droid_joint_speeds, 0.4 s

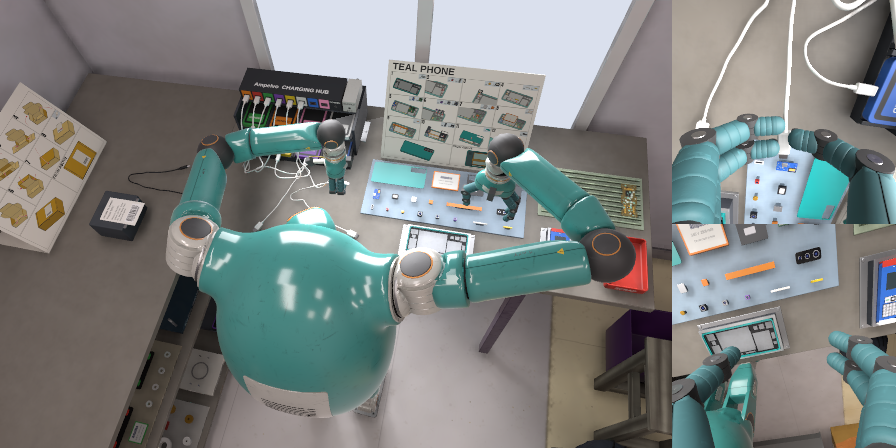R joints 83 103 -77 126 -78 79 -38, 329 -371 194, -1 0 -100, -19 -98 0, 85, tips 0 -51 146, 12 50 147, -12 50 147. L joints 73 32 -64 100 -108 94 83, 412 31 74, 0 -1 -100, 100 8 0, 4, tips 0 12 129, 12 -7 130, -12 -11 131. Torso joints 485. Base. Camera -357 -240 1348, 44 18 -88, 21 -97 -9

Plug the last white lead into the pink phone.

[0.00, 0.00, 0.00, 0.00, 0.00, 0.00, 0.00, 0.33, 0.000, 0.000, 0.000, 0.000, 0.000, 0.000, 0.000, 0.000, 0.000, 0.05, 0.04, 0.20, -0.33, 0.03, 0.13, 0.97, 1.00, 0.000, 0.000, 0.000, 0.000, 0.000, 0.000, 0.000, 0.000, 0.000, 0.000, 0.000, 0.000, 0.000]
